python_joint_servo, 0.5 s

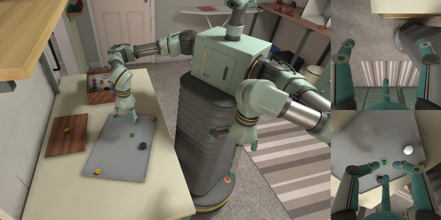R joints 73 45 -73 114 -142 123 45, 452 -215 104, 0 0 -100, -93 36 0, 34, tips 0 -25 146, 22 13 146, -22 13 147. L joints 102 60 -82 129 -117 124 -62, 363 270 240, 0 0 -100, 0 -100 0, 142, tips 0 82 147, 71 -41 147, -71 -41 147. Torso joints 390. Base. Camera 802 389 764, -53 -53 -66, -72 69 3
right.servo_j([1.280, 0.786, -1.277, 1.985, -2.477, 2.150, 0.777])
right.gripper.move(0.034)
right.move_thumb(0.000, -0.025, 0.146)
right.move_index(0.022, 0.013, 0.146)
right.move_middle(-0.022, 0.013, 0.147)
left.servo_j([1.779, 1.046, -1.435, 2.257, -2.047, 2.171, -1.087])
left.gripper.move(0.142)
left.move_thumb(0.000, 0.082, 0.147)
left.move_index(0.071, -0.041, 0.147)
left.move_middle(-0.071, -0.041, 0.147)
torso.move(0.390)
base.move(0.000, 0.000, 0.000)

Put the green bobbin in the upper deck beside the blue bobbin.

right.servo_j([1.170, 0.712, -1.314, 1.939, -2.547, 2.040, 0.804])
right.move_middle(-0.021, 0.012, 0.147)
